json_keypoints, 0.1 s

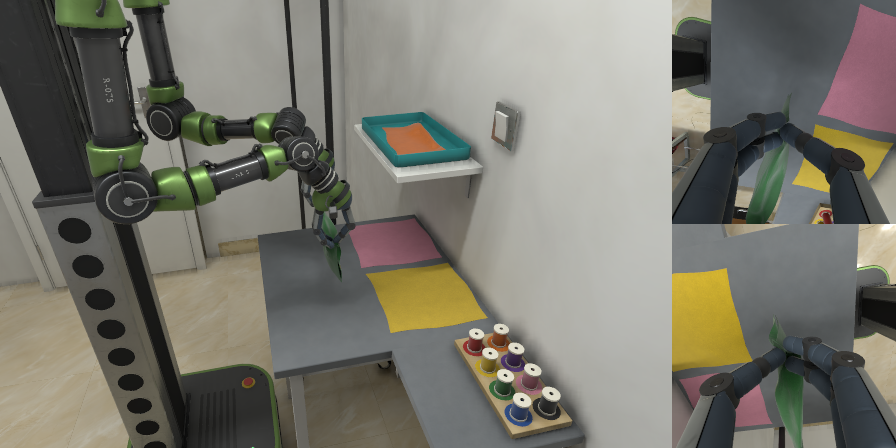R 432 -144 210, 0 -1 -100, -100 8 0, 0, tips 0 -7 143, 12 8 145, -12 8 145. L 437 60 211, 0 0 -100, 99 13 0, 0, tips 0 5 143, 12 -7 145, -12 -8 145. Base. Camera 263 -1042 777, 17 85 -50, 98 -21 -3
{"right": {"points": [432.7, -142.9, 330.0, 442.3, -144.5, 210.0, 422.4, -143.0, 210.0], "thumb": [0.0, -7.0, 142.5], "index": [11.5, 7.8, 145.3], "middle": [-11.5, 7.9, 144.8]}, "left": {"points": [436.9, 60.2, 330.6, 446.6, 61.3, 210.6, 426.8, 58.7, 210.7], "thumb": [0.0, 4.8, 142.8], "index": [11.5, -6.9, 144.7], "middle": [-11.5, -7.6, 144.9]}, "base": [0.0, 0.0, 0.000]}

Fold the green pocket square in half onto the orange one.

{"right": {"points": [442.9, -102.8, 361.4, 452.2, -103.1, 241.3, 432.2, -102.1, 241.4], "thumb": [0.0, -3.3, 140.8], "index": [11.5, 2.8, 143.3], "middle": [-11.5, 4.3, 143.6]}, "left": {"points": [444.0, 100.7, 362.1, 454.5, 102.5, 242.1, 434.9, 99.0, 242.0], "thumb": [0.0, 0.6, 140.5], "index": [11.5, -2.3, 142.8], "middle": [-11.5, -2.7, 143.0]}, "base": [0.0, -0.1, 0.000]}
